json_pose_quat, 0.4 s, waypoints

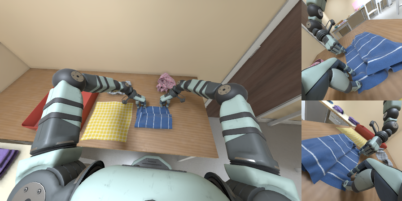R 514 -56 13, -25 -1 -97, -7 100 1, 7, tips 14 24 105, 13 51 106, 5 36 62, -8 34 55. L 495 103 13, -25 -6 -97, -20 98 -1, 11, tips 14 -21 105, 13 -52 106, 5 -37 63, -9 -34 56. Base. Head 5 55. Camera 125 7 641, 57 5 -82, 9 -100 0
{"right": {"position": [0.514, -0.056, 0.013], "rotation": [0.127, 0.034, -0.991, 0.001], "gripper": 0.007, "thumb": [0.014, 0.024, 0.105], "index": [0.013, 0.051, 0.106], "middle": [0.005, 0.036, 0.062], "ring": [-0.008, 0.034, 0.055]}, "left": {"position": [0.495, 0.103, 0.013], "rotation": [0.128, 0.099, -0.987, 0.016], "gripper": 0.011, "thumb": [0.014, -0.021, 0.105], "index": [0.013, -0.052, 0.106], "middle": [0.005, -0.037, 0.063], "ring": [-0.009, -0.034, 0.056]}, "base": [0.000, 0.000, 0.000], "head": [0.088, 0.961]}

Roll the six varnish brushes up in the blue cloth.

{"right": {"position": [0.513, -0.052, 0.009], "rotation": [0.128, 0.029, -0.991, 0.001], "gripper": 0.000, "thumb": [0.013, 0.032, 0.104], "index": [0.014, 0.040, 0.105], "ring": [-0.009, 0.034, 0.055]}, "left": {"position": [0.495, 0.099, 0.009], "rotation": [0.129, 0.100, -0.986, 0.013], "gripper": 0.000, "thumb": [0.012, -0.029, 0.104], "index": [0.014, -0.042, 0.105], "middle": [0.005, -0.036, 0.063], "ring": [-0.008, -0.034, 0.055]}}
